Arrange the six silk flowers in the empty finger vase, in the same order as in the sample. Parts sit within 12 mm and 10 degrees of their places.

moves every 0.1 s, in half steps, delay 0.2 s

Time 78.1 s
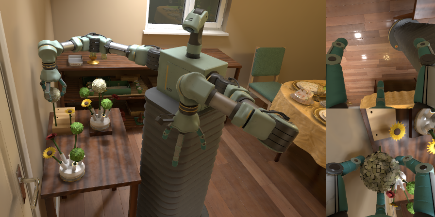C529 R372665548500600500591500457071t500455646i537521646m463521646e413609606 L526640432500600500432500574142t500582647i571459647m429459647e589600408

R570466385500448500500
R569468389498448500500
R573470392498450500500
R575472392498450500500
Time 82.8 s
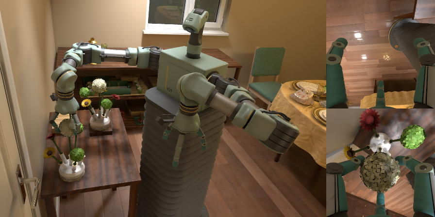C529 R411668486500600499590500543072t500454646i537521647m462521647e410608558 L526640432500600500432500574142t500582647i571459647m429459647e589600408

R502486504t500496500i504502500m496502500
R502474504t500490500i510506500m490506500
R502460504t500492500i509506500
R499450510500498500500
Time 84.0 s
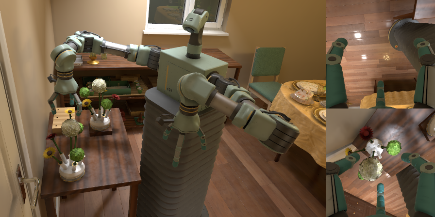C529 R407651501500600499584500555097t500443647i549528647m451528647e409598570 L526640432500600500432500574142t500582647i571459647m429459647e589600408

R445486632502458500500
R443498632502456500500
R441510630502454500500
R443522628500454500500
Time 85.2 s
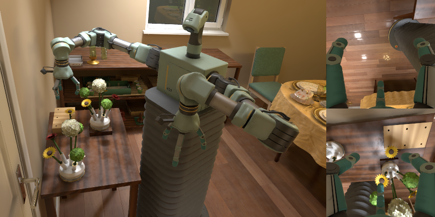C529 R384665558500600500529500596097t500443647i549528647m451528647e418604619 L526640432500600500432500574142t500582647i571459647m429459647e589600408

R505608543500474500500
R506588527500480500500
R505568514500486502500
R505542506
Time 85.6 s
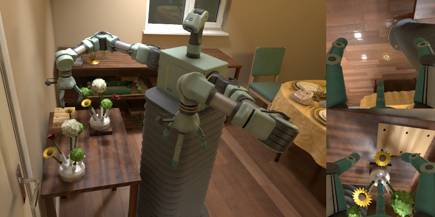C529 R384683567500600500512500599097t500443647i549528647m451528647e422611625 L526640432500600500432500574142t500582647i571459647m429459647e589600408

hold
R504506502500498500500
hold
hold
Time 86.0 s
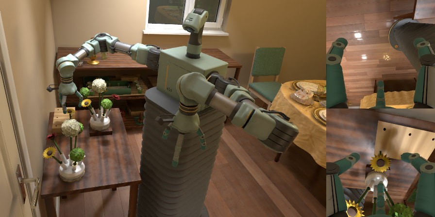C529 R384690568500600500507500600097t500443647i549528647m451528647e422613625 L526640432500600500432500574142t500582647i571459647m429459647e589600408

R502496500
R502500500t500504500i496498500m504498500
R502518498t500512500i490494500m510494500
R504542500i490494500m510494500
R504568500t500509500i490494500m510494500
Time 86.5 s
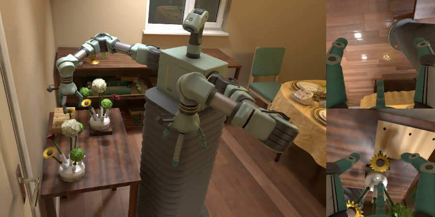C529 R384691568500600500507500600093t500445647i547527647m453527647e422613625 L526640432500600500432500574142t500582647i571459647m429459647e589600408

R504582500t500511500i490494500m511494500
R504580500t500511500i490494500m511494500
R502564500t500512500i489494500m511494500e488514477
R504540500t500512500i489494500m511494500
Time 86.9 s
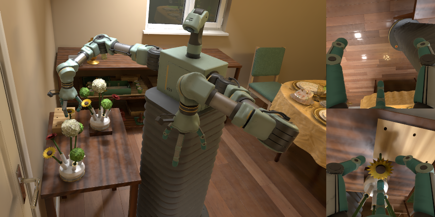C529 R385700568500600501507499600069t500457647i537521647m464521647e421615623 L526640432500600500432500574142t500582647i571459647m429459647e589600408

Rt500512500i489494500m511494500
R504506500t500512500i489494500m511494500
Rt500512500i489494500m510494500
Rt500504499i495497498m505497498
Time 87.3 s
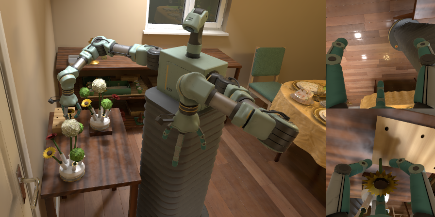C529 R385708568500600500507500600039t500473647i524514647m477514647e419617621 L526640432500600500432500574142t500582647i571459647m429459647e589600408

Rt500503500i497498500m503498500
Rt500502499i497498499m503498499
Rt500506498i494496497m507496497
Rt500501500i499500500m501499500
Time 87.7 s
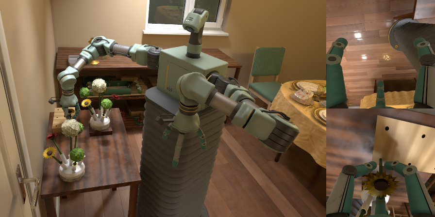C529 R385708568500600500507500600019t500482646i515509646m485509646e419617621 L526640432500600500432500574142t500582647i571459647m429459647e589600408

R502496498t500503499i497498498m503498498
Rt500499501i502501502m498501502
Rt500501500i499499500m502499500
Rt500504499i495497498m505497498
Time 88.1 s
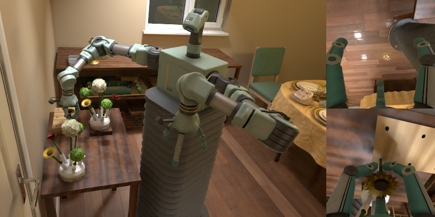C529 R385708568500600500507500600011t500486645i512507645m489506645e419617621 L526640432500600500432500574142t500582647i571459647m429459647e589600408

Rt500501500i499500500m501500500
Rt500498501i502501501m497502501
Ri503502502m495503502
Rt500503501m498501501
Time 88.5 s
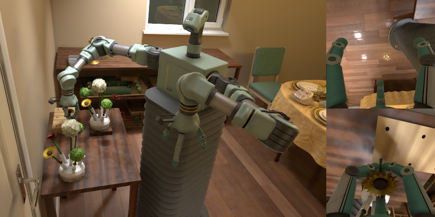C529 R385708568500600500507500600008t500488645i510506645m490505645e419617621 L526640432500600500432500574142t500582647i571459647m429459647e589600408

Rm499501501
Rt500505500
Rt500505500
Rt500505500
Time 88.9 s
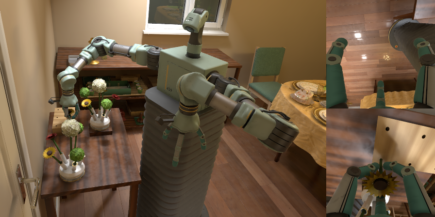C529 R385708568500600500507500600011t500489647i513507647m487508647e419617621 L526640432500600500432500574142t500582647i571459647m429459647e589600408

Rt500505500
Rt500502498i496498498m504497498
Rt500504496i492496496m508495496
Rt500507495i489494494m511493494
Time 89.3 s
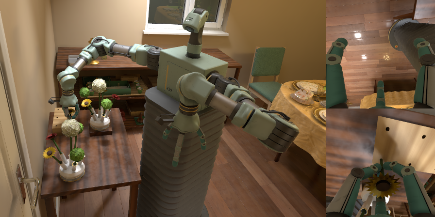C529 R385708568500600500507500600007t500494647i512507646m488507647e419617621 L526640432500600500432500574142t500582647i571459647m429459647e589600408

hold
R502488502t500505497i494497497m507496496
R504470502t500504498i496498498m505498497
R502444500
R504420500
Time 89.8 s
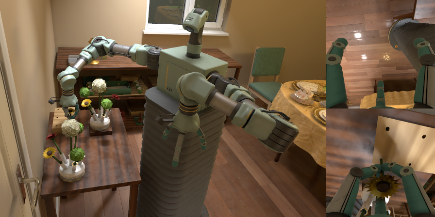C529 R385708568500600500507500600003t500494645i509505645m490505645e419617621 L526640432500600500432500574142t500582647i571459647m429459647e589600408

R506404497500500502500
R513400489500498504500
R526398472500494506500
R542396455499492508500
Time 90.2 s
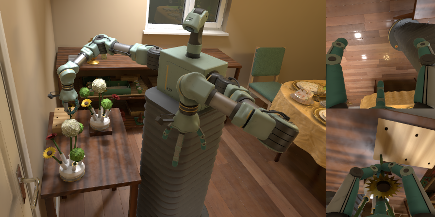C529 R385698568500600500507500600003t500494645i509505645m490506645e421615624 L526640432500600500432500574142t500582647i571459647m429459647e589600408

R557396438499488510500
R566398427499488512500
R573402420499486514500
R577408418499484516500e478460454
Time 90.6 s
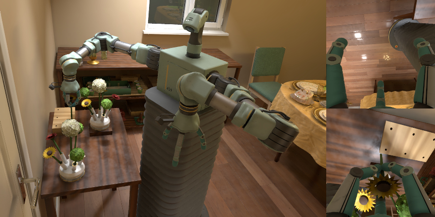C529 R391681561495600499502501600003t500494645i509505645m490506645e421610625 L526640432500600500432500574142t500582647i571459647m429459647e589600408

R583412417499484516500
R585418415499482516500
R589422413499482516500
R592428411499482518500
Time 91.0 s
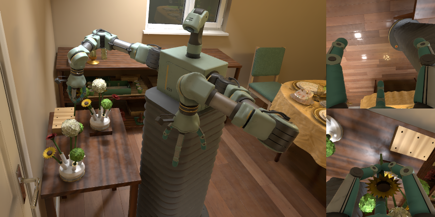C529 R401668549488599498495501600003t500494645i509505645m490506645e419606620 L526640432500600500432500574142t500582647i571459647m429459647e589600408

R594438407499482518500
R596450404499482518500
R595472399499482516500
R591496395499484516500t500503499i496497498m505496498
